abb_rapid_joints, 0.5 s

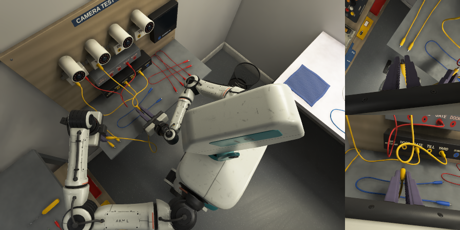R joints 56 11 -97 115 -15 -115 -83, 480 -34 83, 92 -18 -34, -19 -98 0, 13. L joints 96 39 -79 94 96 -104 -90, 482 194 197, 0 0 -100, 56 -83 0, 12. Torso joints 344. Base. Camera 149 198 1038, 16 -30 -94, -82 -57 4
T_ROB_R: MoveAbsJ [55.7,11.4,-97.0,114.8,-15.1,-114.8,-82.9], vmax, fine, tool0;
T_ROB_R: g_MoveTo 12.7;
T_ROB_L: MoveAbsJ [96.2,39.2,-79.3,93.6,95.8,-104.2,-90.1], vmax, fine, tool0;
T_ROB_L: g_MoveTo 12.3;
Set_torso [343.7];
Set_base [0.0,0.0,0.0];

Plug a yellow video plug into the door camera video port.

T_ROB_R: MoveAbsJ [55.0,11.2,-96.7,115.0,-15.9,-115.2,-83.5], vmax, fine, tool0;
T_ROB_R: g_MoveTo 0.0;
T_ROB_L: MoveAbsJ [96.3,39.1,-79.2,93.6,95.8,-104.3,-90.2], vmax, fine, tool0;
T_ROB_L: g_MoveTo 0.0;
Set_base [0.1,0.0,0.0];
